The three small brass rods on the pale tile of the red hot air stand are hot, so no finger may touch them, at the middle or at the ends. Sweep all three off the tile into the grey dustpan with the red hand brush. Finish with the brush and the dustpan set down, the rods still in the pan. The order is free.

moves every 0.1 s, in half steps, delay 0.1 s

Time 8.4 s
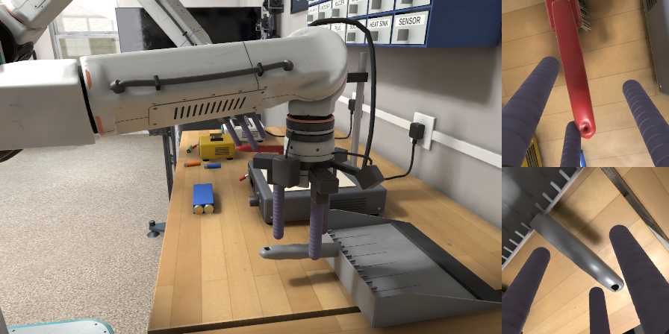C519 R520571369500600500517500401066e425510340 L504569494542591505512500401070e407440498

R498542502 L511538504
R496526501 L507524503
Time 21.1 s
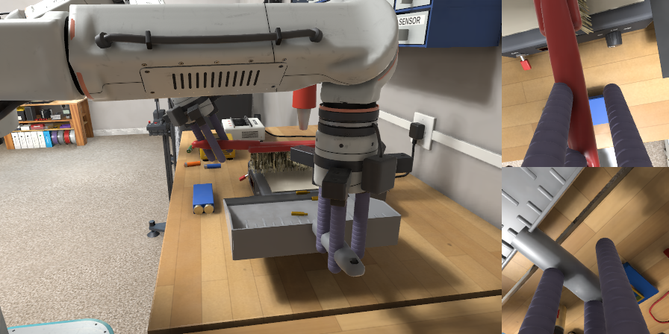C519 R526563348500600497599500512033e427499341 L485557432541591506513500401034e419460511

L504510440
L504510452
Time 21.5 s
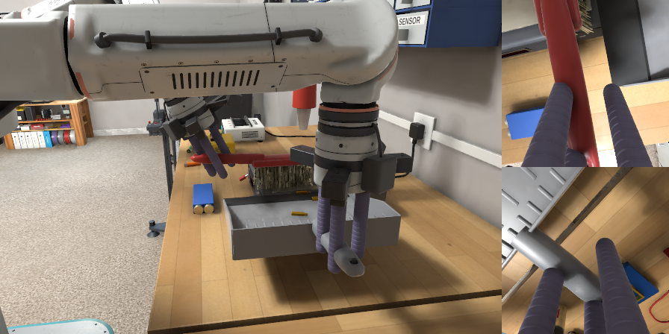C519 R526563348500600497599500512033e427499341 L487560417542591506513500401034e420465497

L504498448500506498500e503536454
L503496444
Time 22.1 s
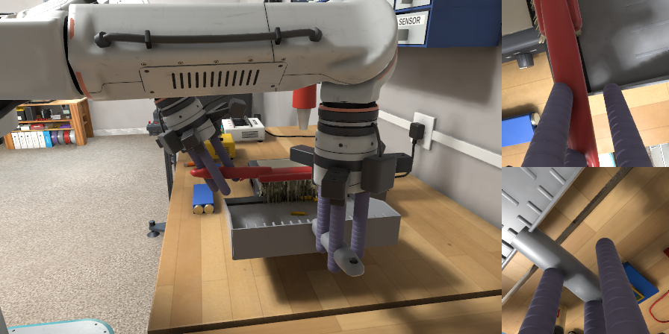C519 R526563348500600497599500512033e427498341 L489560399543590504509501400034e418472480

L501492475e509558486
L498488492e505534495
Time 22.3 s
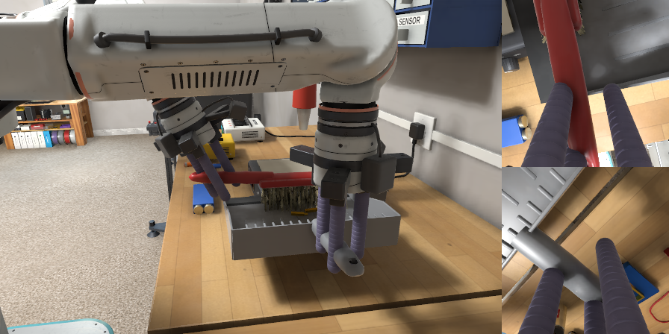C519 R526563348500600497599500512033e427499341 L489560393543590503506501400034e418478477

L497480515e508510511
L495472536500498498500e508486531
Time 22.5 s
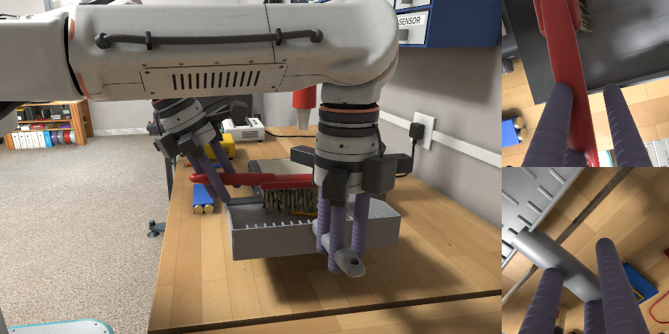C519 R526563348500600497599500513033e427498341 L490560392542591503506500400034e419481477

L492476563500494498500e512474549
L489486584500492498500e512470571
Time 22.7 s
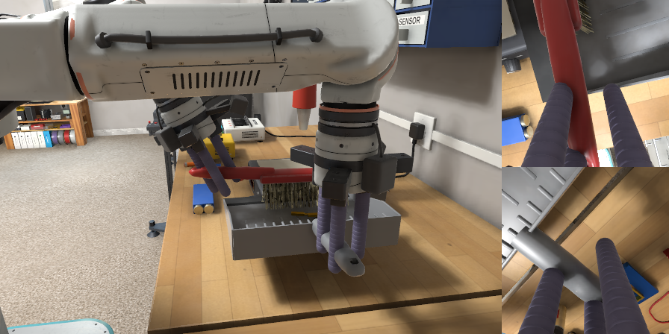C519 R526563348500600497599500512033e427498341 L489557395542591503507500400034e420479482

L488492599500494498500e515476581
L487496605502494500500
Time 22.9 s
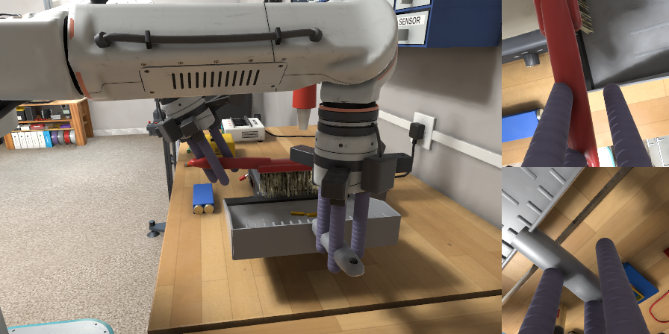C519 R526563348500600497599500512033e427498341 L488556404543590504510499400034e422475490

L485498607e502476587
L485498607e498484592
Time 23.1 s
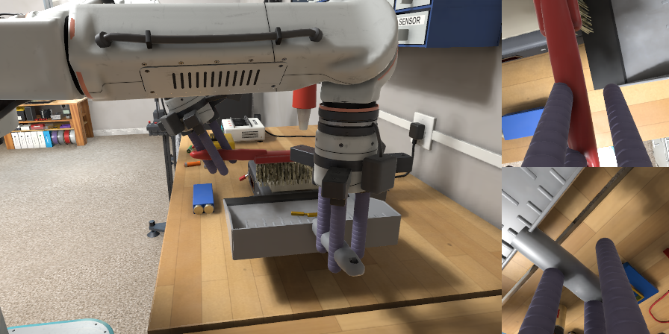C519 R526563348500600497599500512033e427498341 L487556416543590505512500401034e422472501

L486498611e495488593
L486500609e489492594
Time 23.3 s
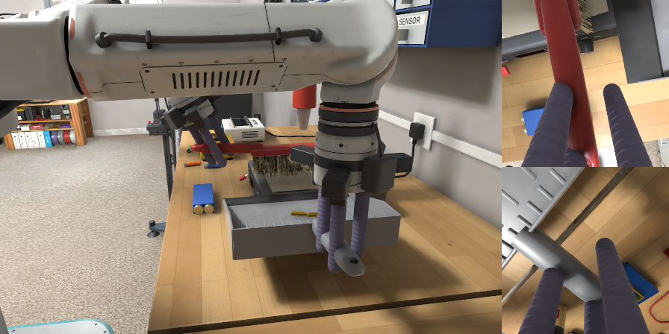C519 R526563348500600497599500512033e427499341 L486556427543590505512500401034e422469512

L485500605e486494589
L487500597e483496577
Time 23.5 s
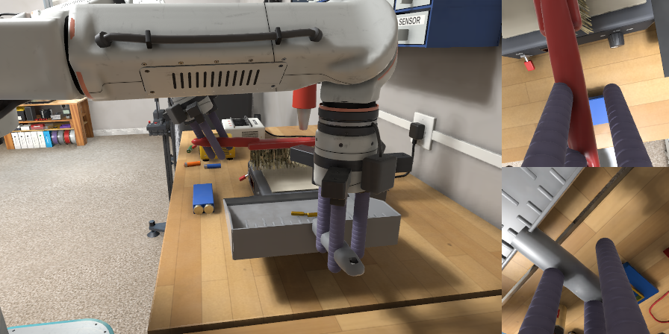C519 R526563348500600497599500512033e427499341 L484556439542590505512500401034e421468523

L489498574e485500558
L491498547
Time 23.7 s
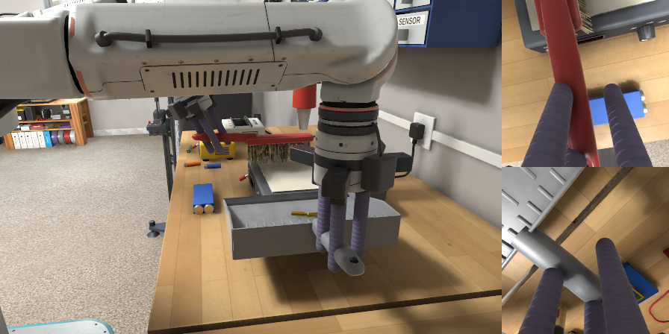C519 R526562348500600497599500512033e427498341 L483556450542590505512500401034e418467532

L495498524
hold
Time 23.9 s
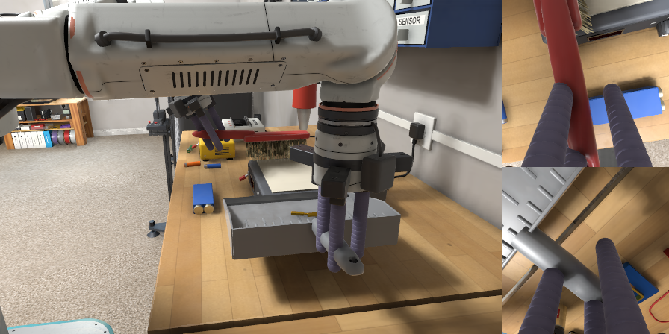C519 R526562348500600497599500512033e427498341 L482556455542591505512500401034e417467537

hold
hold
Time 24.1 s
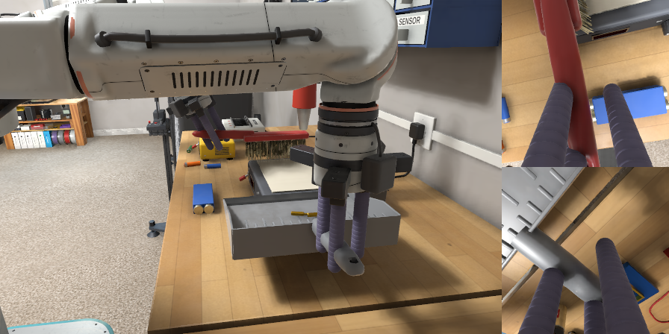C519 R526563348500600497599500512033e427498341 L482557456542591505512500401034e417466538

R496490503 L502496508
R496484503502500500500 L505496513
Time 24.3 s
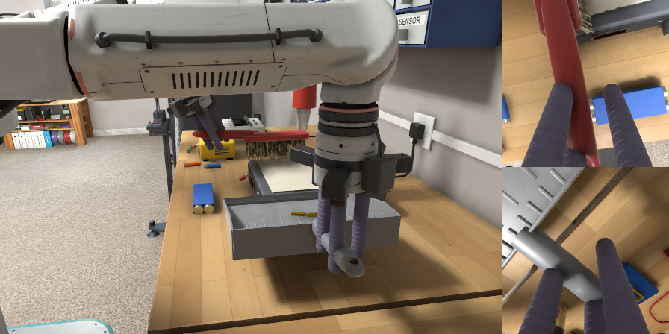C519 R526563348500600497599500512033e427498341 L482557456542591506512500401034e417466538

R495476503508502500500 L511498522
R495472505510508500500 L517498531
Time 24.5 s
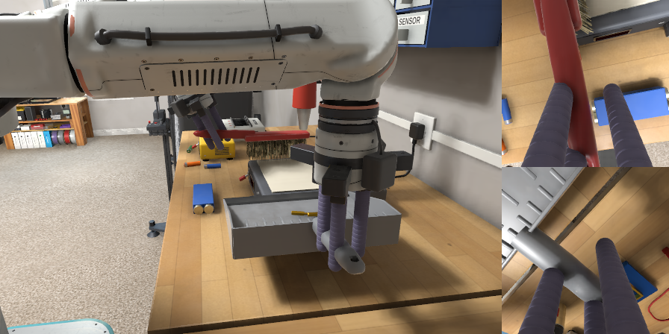C519 R526562348501600497599500513033e427498341 L483557457542591505512500401034e417467539

R494476509508518500500 L520496537
R491484516508526500500 L522494538e496516521
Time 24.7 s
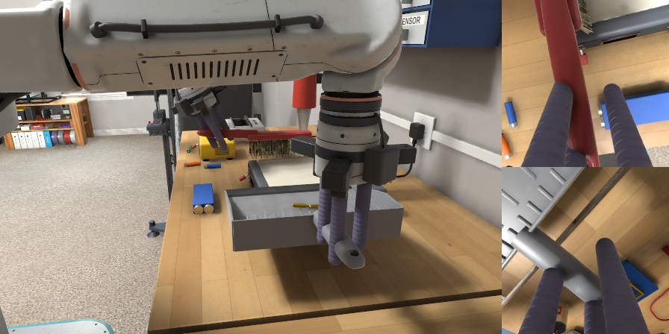C519 R526559348501600500600499510033e427497341 L485557460542591505512500401034e416467541

R490488520506530499500 L522494538e496516521
R490492522506532499500 L520496539e496516521
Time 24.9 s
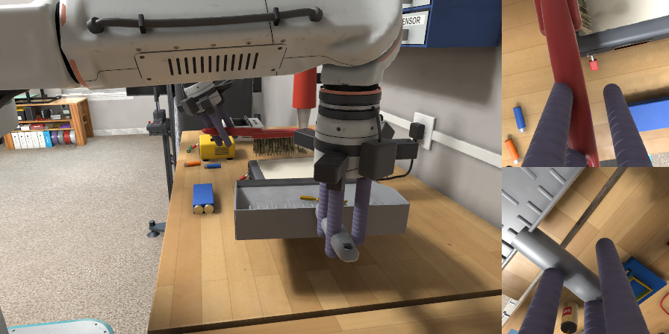C519 R526558349501600502600499499033e426497340 L488557465542591505512500401034e415468543

R490494522506534501500 L522496538
R490494520506536501500e503514505 L523496540
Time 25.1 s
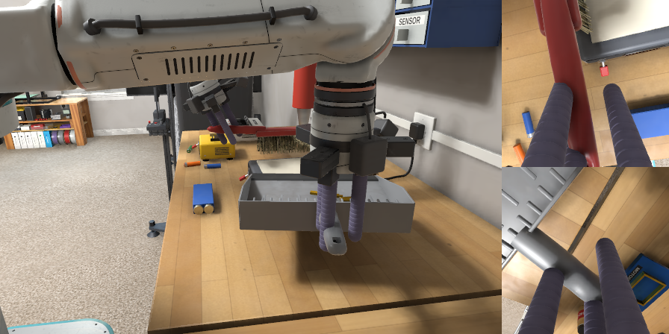C519 R525557352502600503599499486033e425498339 L491557469542591505512500401034e415470546

R492492522504534499500e501516504 L523496540
R490494522506534499500 L521498541
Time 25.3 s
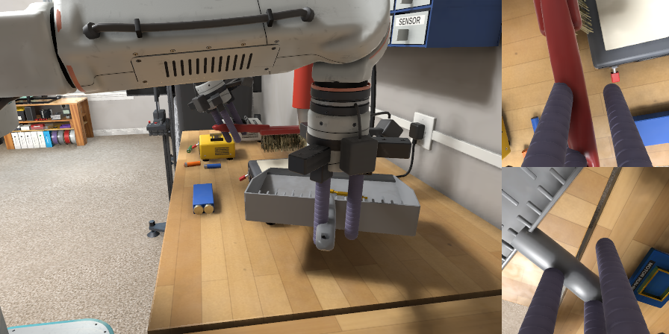C519 R525557354502600504596499472033e425499338 L493557473542591505512500401034e414470548

R490492522506534499500 L520500539
R492494520504534499500 L520500537
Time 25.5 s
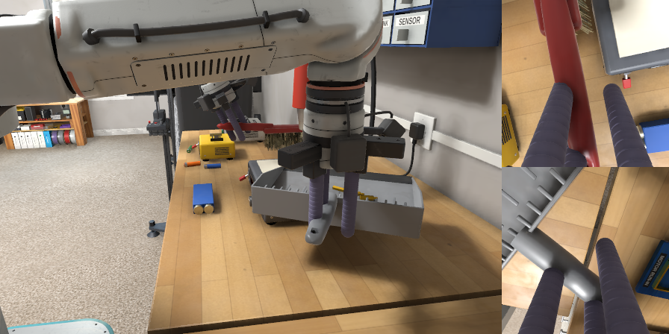C519 R524557356503600505591499459033e424500337 L496557477542591505512500401034e413471551

R492496520504534499500 L520506537
R492496520504536497500 L519512535
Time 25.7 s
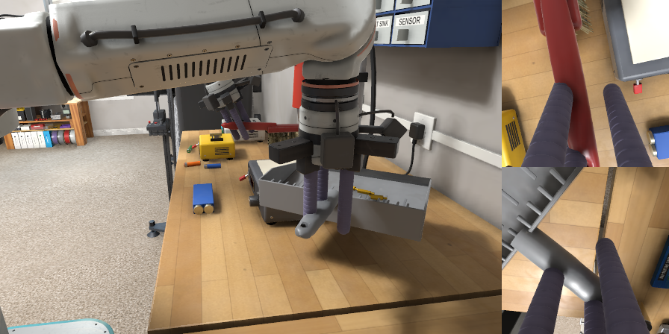C519 R524557358504600505585500447033e424501337 L499557481542591505512500401034e412472552

R492494520504536497500 L516520527e504528507
R492496520502534500500 L513526524e505532505
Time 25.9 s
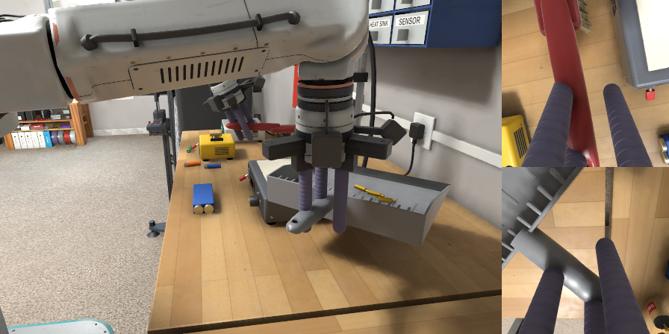C519 R523557360505600505576499435033e423502336 L501559485542591505512500401034e412474554

R492496520502534500500 L511532524
R492496520502534500500 L511532524
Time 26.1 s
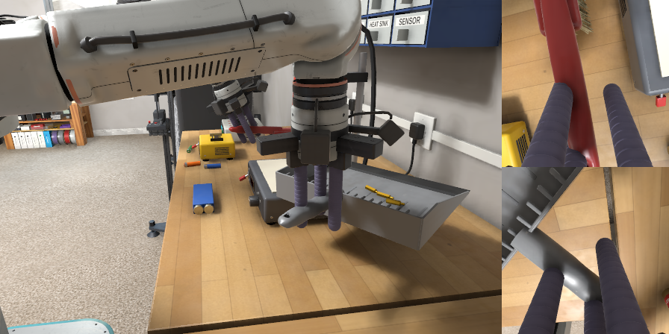C519 R522557362505600504566500425033e423503336 L503563487542591505512500401034e412477555

R491496518504534497500 L511532522
R491502518502534498500 L510530520
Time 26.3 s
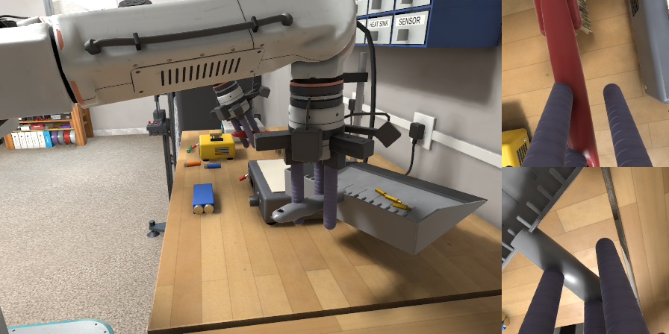C519 R522557364505600503555500417033e423503336 L505567490542591505512500401034e413479555

R491522516500534502500 L508528519e506532501
R491546518501532504500 L505524515e504528501
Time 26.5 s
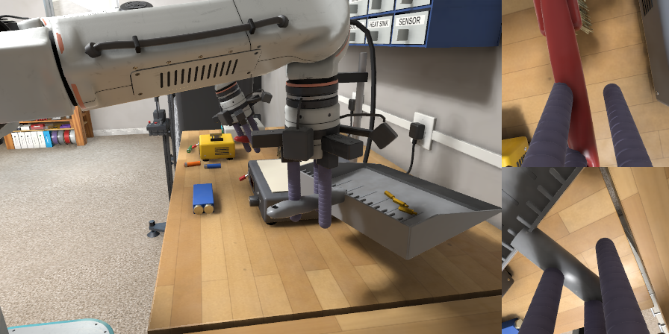C519 R521558365506600502543500410033e423504335 L506571492542591505512500401034e413481555

R493568516501528504500 L502520510
R493578514499522504500 L501512504
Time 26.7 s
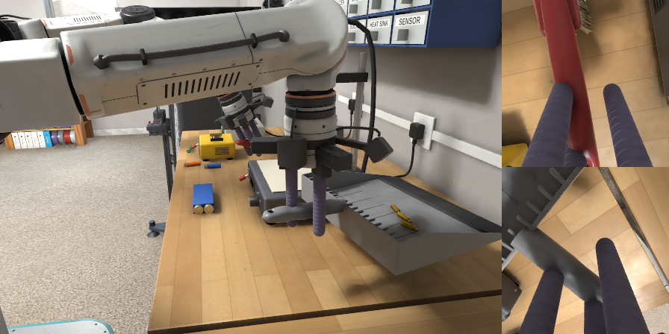C519 R521563367504600502531500405033e424507337 L507574494542591505512500401034e413484556

R494566509498514502500 L498506500
R495548505500508500500 L496506501
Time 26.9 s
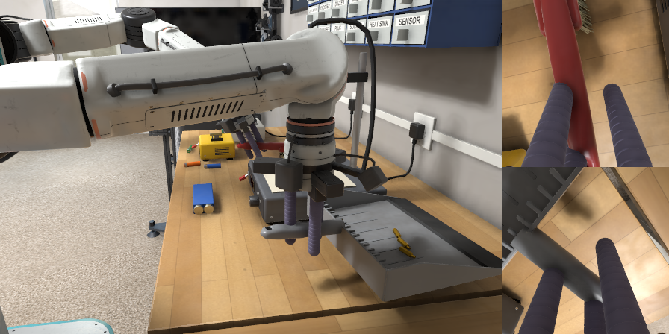C519 R520572369501600501522501402033e424511339 L507576494542591505512500401034e413485556

R495526505502504498500 L496504503
R496512503 L496502503
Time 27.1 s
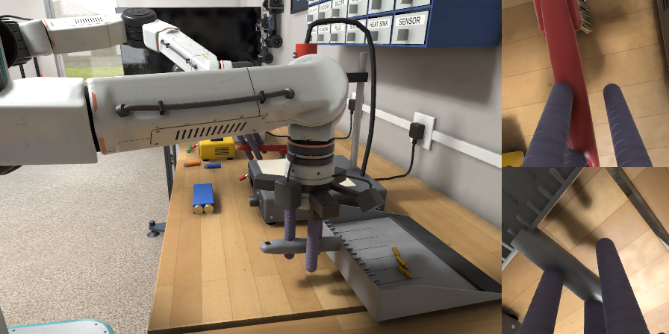C519 R520579369500600500518501402033e425514340 L507577494542591505512500401034e413485555

hold
hold
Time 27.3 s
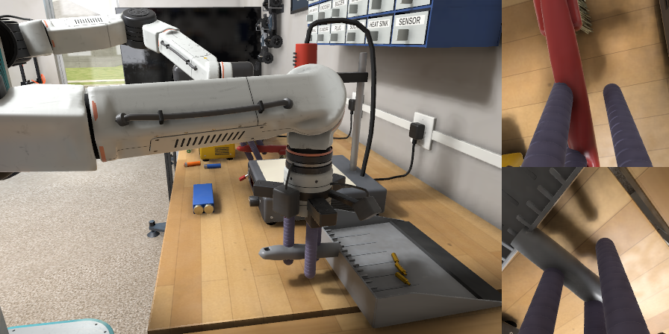C519 R520581369500600500517500402033e424515340 L507578494542591506512500401034e413486555

hold
R498500502500502500529 L498498500498500500540
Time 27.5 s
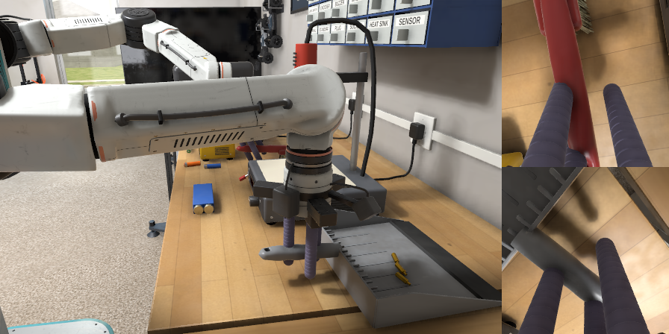C519 R520581369500600500518500402033e424515340 L507578494542590505512500401034e413486555

L498498500498500500540
R496500501 L498500502500500500540
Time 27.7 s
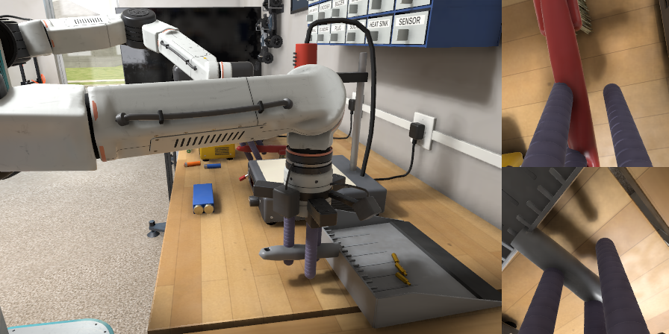C519 R520581369500600500517500401033e425515341 L507578494542591505512500401034e413486555

L498500502500500500535
hold
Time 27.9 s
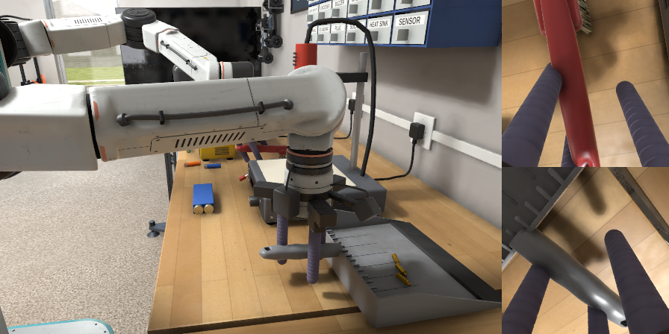C519 R520581369500600500517500401063e425515341 L507578494542591505512500401072e413486555

hold
hold
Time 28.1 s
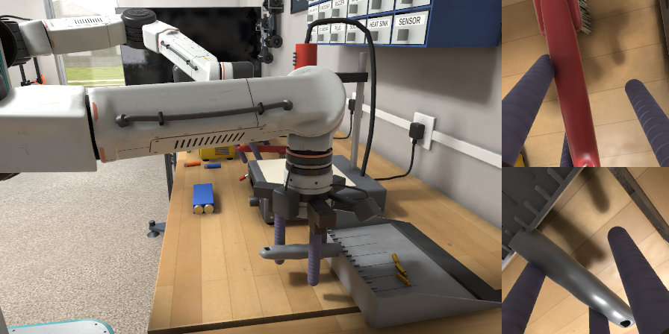C519 R520581369500600500517500401063e424515341 L507578494542591505512500401081e413486555

hold
R498496500 L496496501
R498488500 L494488499
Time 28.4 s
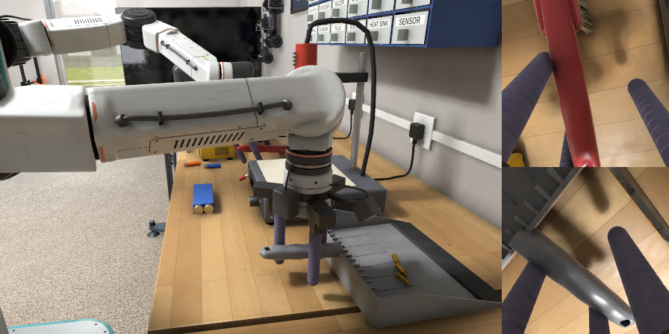C519 R520581369500600500517500401063e424515341 L507578494542591505512500401080e413486556

R496474503 L490478500
R496452503 L482460502
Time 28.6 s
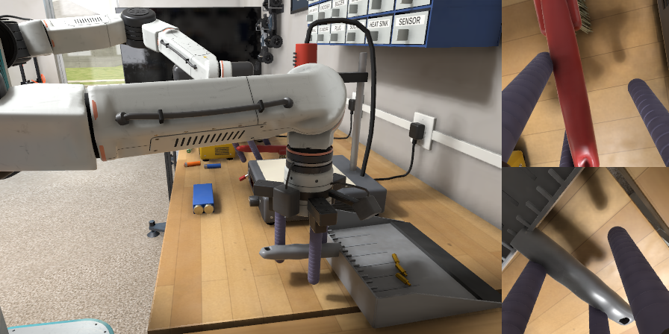C519 R520580369500600500517500401063e424515341 L507576494542591505512500401080e413485556

R498432502 L476442501e490474510
R496416503 L473426499e486470513
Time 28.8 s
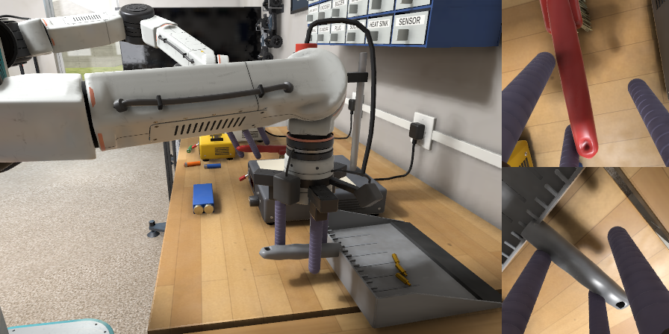C519 R520574369500600500517500401063e425512340 L505572494542591505512500401080e412482557

R496406503 L471416498e484462511
R496402501 L471412498e482456510
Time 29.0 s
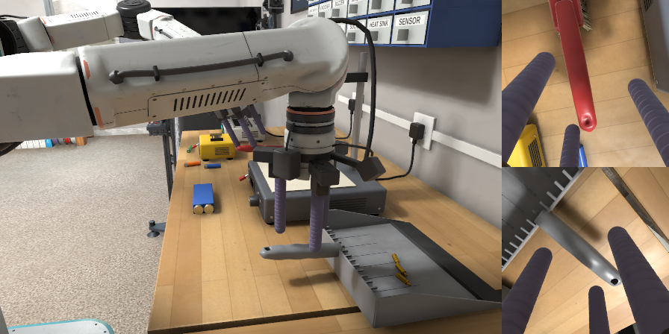C519 R520564369501600500517500401063e425508339 L502563494542591505512500401080e410479559

R496408501 L473418497e483462508
R498430500 L479438498e490474502
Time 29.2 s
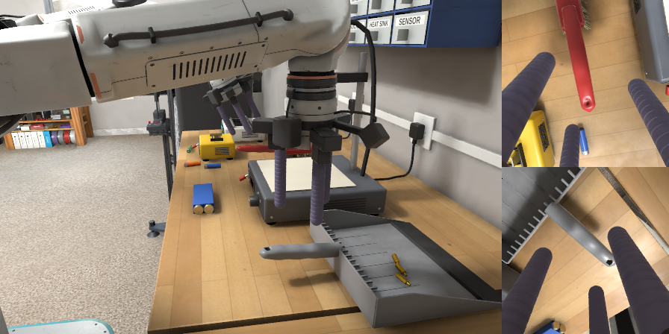C519 R520554369501600500517500401063e425503339 L499553493542590505512499401080e407473561

R498454502 L488460500e496484499
R498478502 L494480501e501494496
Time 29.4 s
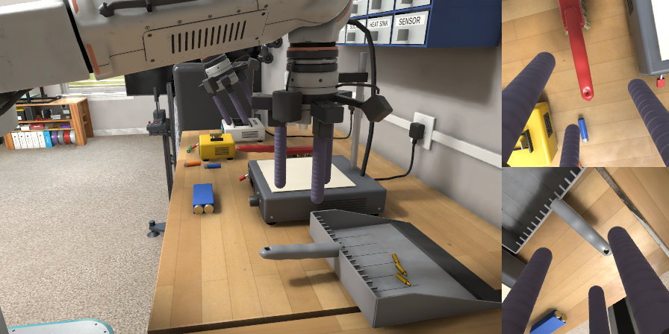C519 R519547369501600500517500401063e426499339 L497547493542591505512500401080e406470562

hold
hold
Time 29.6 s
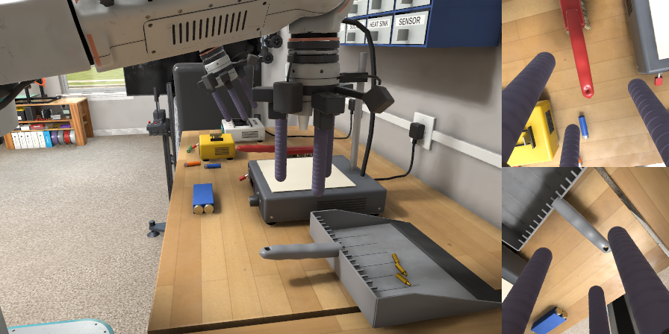C519 R520545369500600500517500401063e426497340 L497546493542591505512500401080e405468562

hold
hold
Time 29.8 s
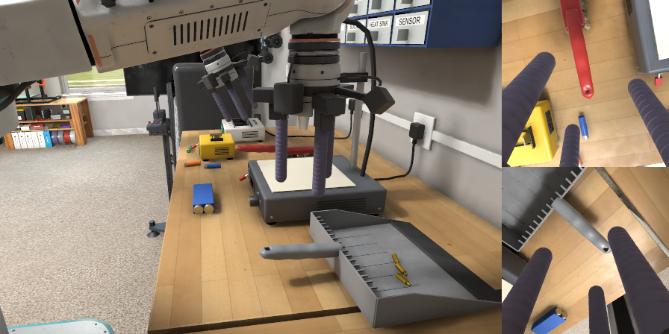C519 R520546369500600500517500401063e426497340 L497546493542591505512500401080e405468562

hold
hold
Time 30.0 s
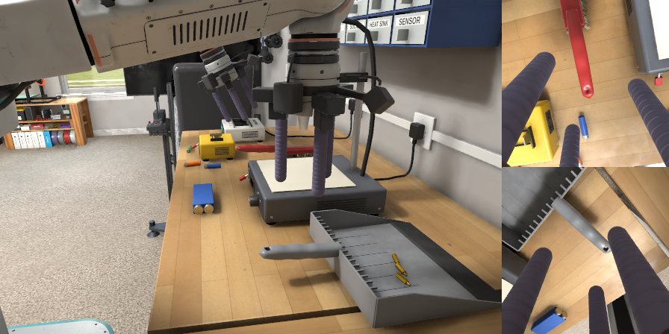C519 R520545369500600500517500401063e426497340 L497546493542591505512500401080e405468562

R496498501 L496498501
hold
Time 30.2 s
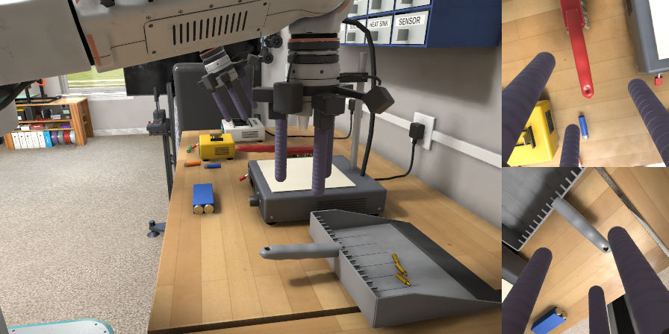C519 R520545369500600500517500401063e426497340 L497546493542591505512500401080e405468562

L496498503
hold
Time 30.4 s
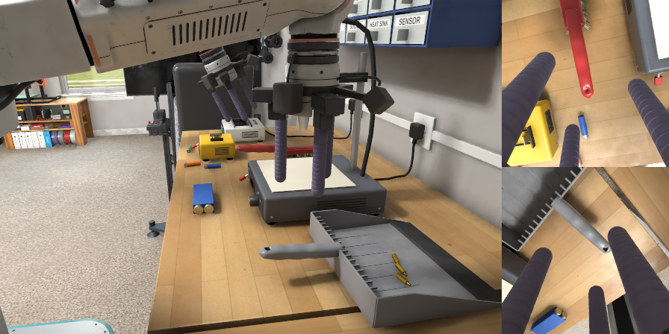C519 R520546369500600500517500401063e426497339 L497546493542591505512500401080e405468562

hold
hold
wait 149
done
